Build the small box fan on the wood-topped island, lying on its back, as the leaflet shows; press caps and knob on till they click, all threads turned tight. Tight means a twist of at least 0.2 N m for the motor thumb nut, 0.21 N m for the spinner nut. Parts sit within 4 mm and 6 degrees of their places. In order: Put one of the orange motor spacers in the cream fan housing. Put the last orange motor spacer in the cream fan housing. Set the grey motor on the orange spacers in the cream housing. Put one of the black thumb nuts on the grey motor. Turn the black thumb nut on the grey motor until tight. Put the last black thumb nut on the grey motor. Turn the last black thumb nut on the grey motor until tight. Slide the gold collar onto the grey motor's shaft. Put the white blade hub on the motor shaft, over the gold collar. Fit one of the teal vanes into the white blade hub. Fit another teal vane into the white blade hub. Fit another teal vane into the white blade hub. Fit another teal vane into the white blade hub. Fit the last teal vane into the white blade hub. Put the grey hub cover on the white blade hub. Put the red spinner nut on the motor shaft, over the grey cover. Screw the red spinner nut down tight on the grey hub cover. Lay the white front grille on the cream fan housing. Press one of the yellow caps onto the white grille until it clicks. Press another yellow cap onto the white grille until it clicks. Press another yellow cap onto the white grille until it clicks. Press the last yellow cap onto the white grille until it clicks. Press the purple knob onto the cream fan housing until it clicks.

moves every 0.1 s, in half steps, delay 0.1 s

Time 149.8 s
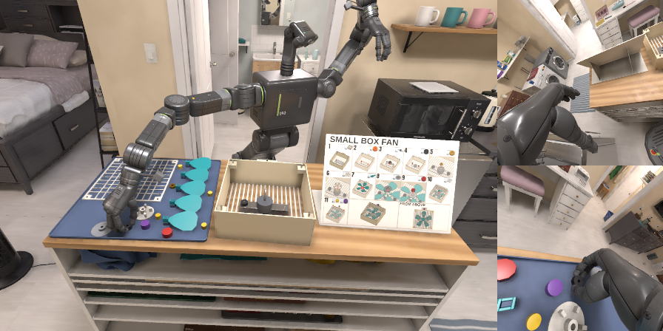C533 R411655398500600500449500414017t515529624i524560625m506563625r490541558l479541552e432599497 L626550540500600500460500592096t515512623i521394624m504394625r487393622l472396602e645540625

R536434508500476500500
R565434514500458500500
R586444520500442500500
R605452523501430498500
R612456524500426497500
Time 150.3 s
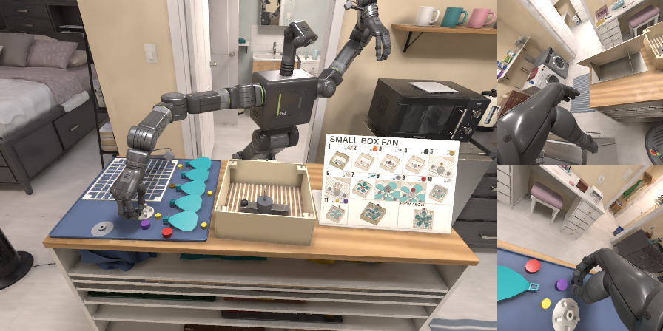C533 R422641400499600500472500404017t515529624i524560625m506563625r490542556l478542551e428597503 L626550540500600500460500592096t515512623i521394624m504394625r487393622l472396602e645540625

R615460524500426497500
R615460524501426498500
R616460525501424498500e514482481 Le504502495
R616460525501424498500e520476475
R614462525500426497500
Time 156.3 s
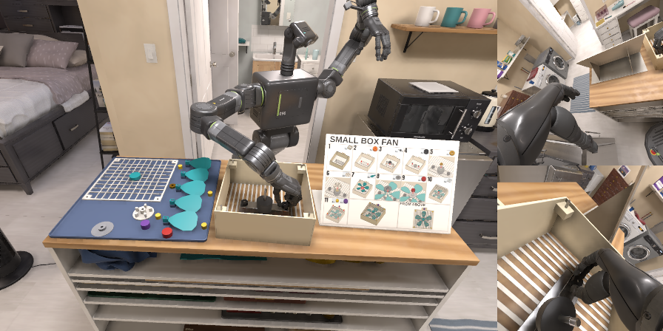C533 R537651423499600500600501503017t515529624i524560625m507563625r490543556l478542551e459596475 L626550541500600500460500592096t515512623i521394624m504394625r487393622l472396602e644540625

R498502499498586499500t500508498i499497499l500500501
R498502499498580499500r500500501
R498502499500578497500
R498502499501576498500e514486493
R497502497500582500500e520512483
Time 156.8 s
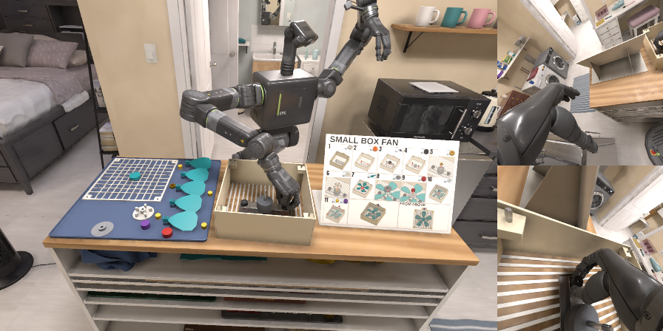C533 R537651423500600500573500431018t515528624i524559625m507563625r490543557l478542551e453587480 L626550540500600500460500592096t515512623i521394624m504394625r487393622l472396602e644540625

R497502497500592500500e531528477 Le508506497
R495502496500604500500
R495502496500614500500
R495500496499604502500
R496500499499564502500i499498499m499497499
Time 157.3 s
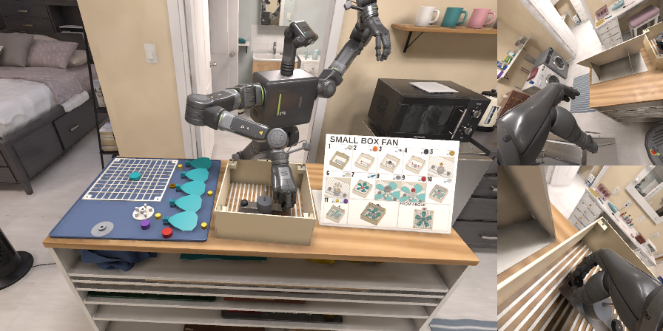C533 R537651422501600500500500400018t514527624i524559625m507562625r490543557l478542552e463590474 L626550540500600500460500592096t515512623i521394624m504394625r487393622l472396602e644540625

R496500499499526502500t502509498
hold
Ri500499500
R497500500500500500500
hold
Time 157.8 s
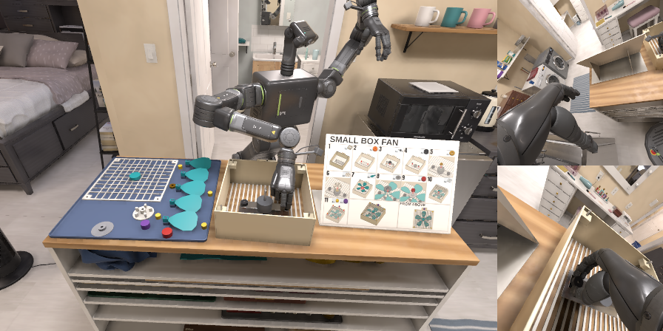C533 R537651422501600499481499402018t515527624i523559625m506562625r490543557l478542552e465590473 L626550540500600500460500592096t515512623i521394624m504394625r487393622l472396602e644540625

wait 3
Rt501504500i500499500m500499500
R497500500502500501500t500499500i500501500m500501500
hold
R497502500t500499500i500502500m500502500
Rt500498500i500503500m500503500
R496500502t500497500i500504500m500504500
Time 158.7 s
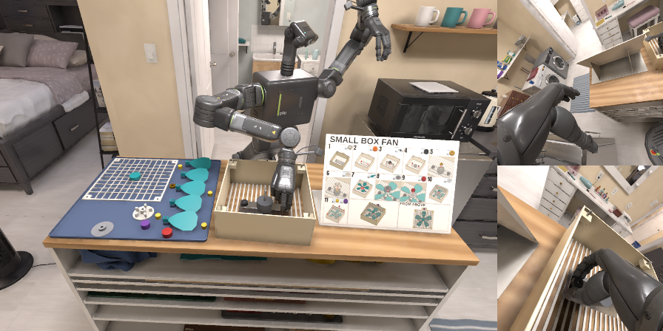C533 R537651422500600499481499402022t514525625i524560625m506563625r490543557l478542552e466590473 L626550540500600500460500592096t515512623i521394624m504394625r487393622l472396602e644540625

Rt500496499i500504500m500504500
Rt501499500i500506500r500500502l500500501
Rt501502500r500498503l501497503
Rm500501500r500497504l500499503
Rr500499503l501498504
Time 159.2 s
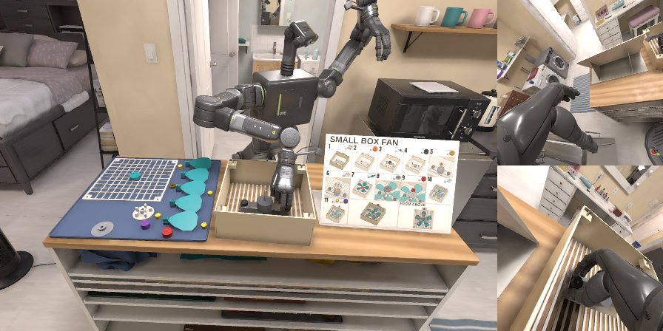C533 R537651422500600499481500402030t515522625i524567625m506568625r490542559l478541553e465590473 L626550540500600500460500592096t515512623i521394624m504394625r487393622l472396602e644540625

Ri500501500r500500502l501498503
R495498503500472500500r500500502l501499503
R495496506500428500500r500500502
R492496506500398500500r500500502l500500502e437506530
R493498505501394498500r500500502e447502528
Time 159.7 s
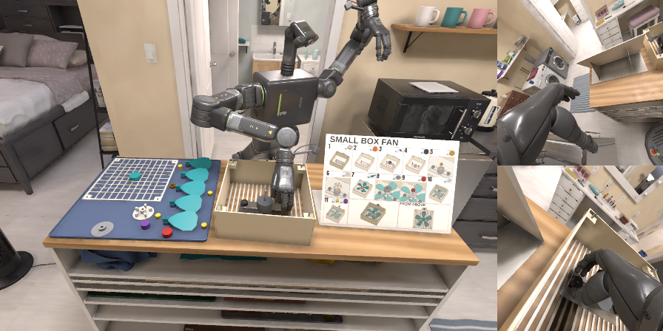C533 R537651422500600500501500400030t515524625i524569625m506569625r490540563l479539558e461590475 L626550540500600500460500592096t515512623i521394624m504394625r487393622l472396602e644540625

R495498503501400498500r500500502l500500501e469498518
R497500500500408497500r500500502
R498498499498414499500
R497500500498418499500
R496498499500418497500e522516484
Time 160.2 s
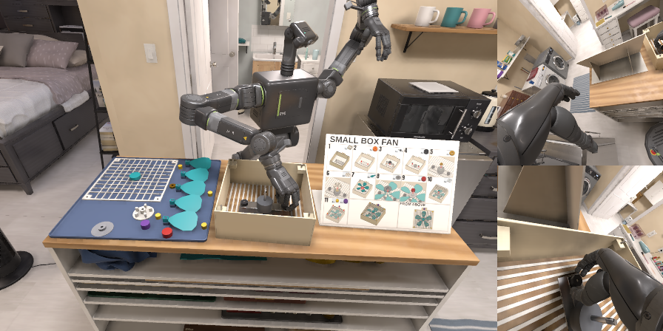C533 R537650423499600500577501437030t515524625i524569625m506569625r490540566l478539559e451593480 L626550540500600500460500592096t515512623i521394624m504394625r487393622l472396602e644540625

R497500500500418497500
R497498500500416497500
R499502502500402500500e567524463
R497500500500390500500
R500498500498380499500
